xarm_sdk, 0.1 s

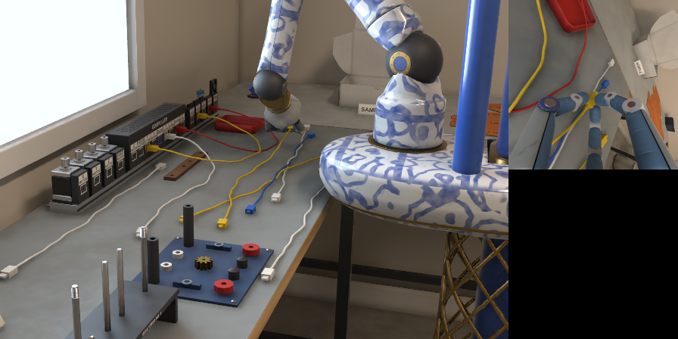R 373 -279 56, 0 -82 -57, -87 -29 41, 12, tips 0 -16 146, 10 6 144, -11 10 145. Base. Camera -40 1513 527, 26 -92 -31, -96 -28 2
arm.set_servo_cartesian([372.5, -278.7, 56.2, 144.3, -45.3, -44.7])
arm.set_gripper_position(73)
arm.move_thumb(0.0, -15.9, 145.6)
arm.move_index(9.7, 5.6, 144.3)
arm.move_middle(-11.2, 10.2, 145.4)
base.move(0.0, 0.0, 0.0)

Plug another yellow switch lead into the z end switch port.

arm.set_servo_cartesian([379.3, -282.2, 59.1, 143.9, -45.7, -41.9])
arm.set_gripper_position(0)
arm.move_thumb(0.0, -10.9, 144.6)
arm.move_index(6.7, 3.6, 143.3)
arm.move_middle(-7.2, 5.2, 143.5)
base.move(-0.1, 0.0, 0.0)
